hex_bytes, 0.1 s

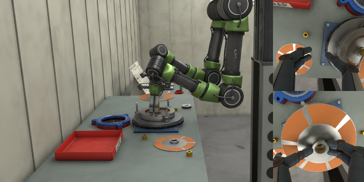R 83 372 1610, 2 100 5, 39 -5 92, 30, tips 0 -20 127, 12 27 131, -12 26 131. L 61 400 1439, -10 99 6, 14 -4 99, 36, tips 0 27 145, 12 -26 146, -12 -26 147. Base. Camera 519, -1 20 98, 100 6 0

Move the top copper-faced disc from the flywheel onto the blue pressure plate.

8BF7D17FE800800800E15800800800800800800800800800800800800800800800B66800800800800800800800800800800800800
